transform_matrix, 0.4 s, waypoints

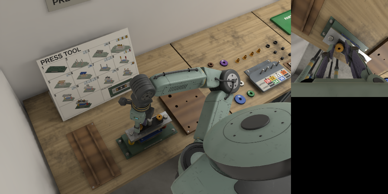R 499 25 1004, -1 0 -100, 46 -89 0, 30. Base. Camera 135 382 1931, 40 -41 -82, -65 -76 6
matrix: 0.888 0.459 -0.009 0.499 0.459 -0.888 0.000 0.025 -0.008 -0.004 -1.000 1.004; gripper: 0.030
base: 0.000 0.000 0.000

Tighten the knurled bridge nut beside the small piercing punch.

matrix: 0.724 0.690 -0.008 0.499 0.690 -0.724 0.001 0.025 -0.005 -0.007 -1.000 1.004
